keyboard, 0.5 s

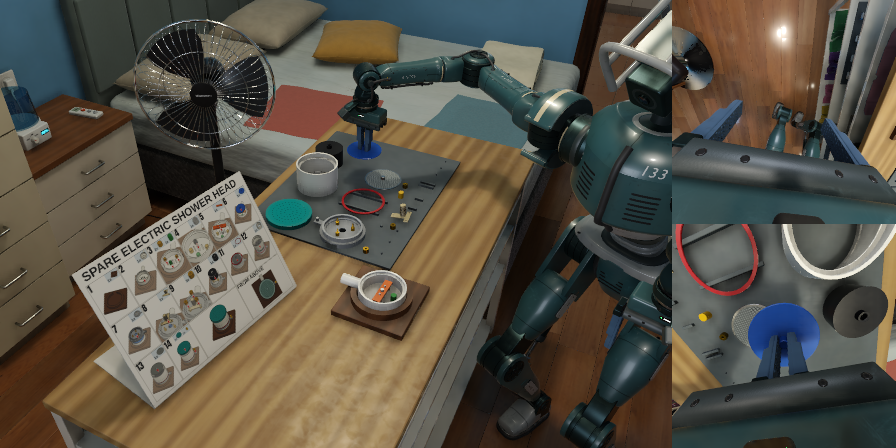R 78 895 1513, 0 100 2, -85 -1 53, 11. L 490 765 639, 0 100 0, -76 0 65, 110. Base. Camera 1802, 0 61 79, 100 0 0

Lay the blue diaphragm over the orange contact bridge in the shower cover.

R> d5 f2 s120 e1 x11
